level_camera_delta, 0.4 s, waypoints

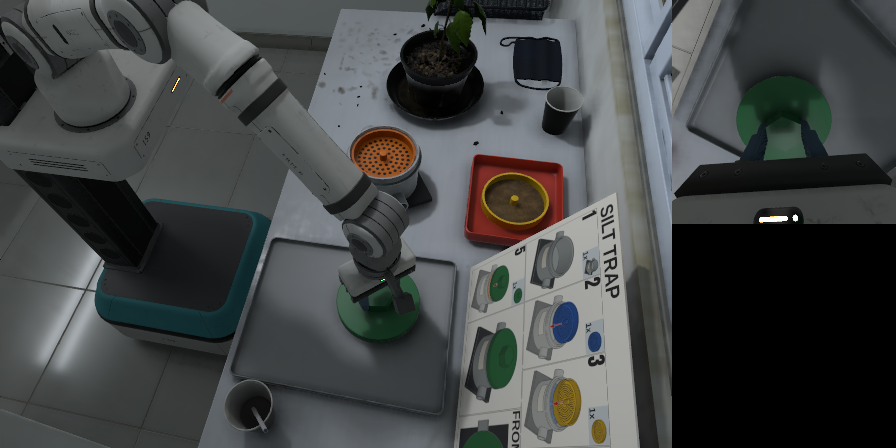R 2 778 356, 0 100 0, -88 0 -47, 44. Base. Camera 819, -7 84 54, 100 9 0

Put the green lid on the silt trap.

R500486501500500500490 B500500500
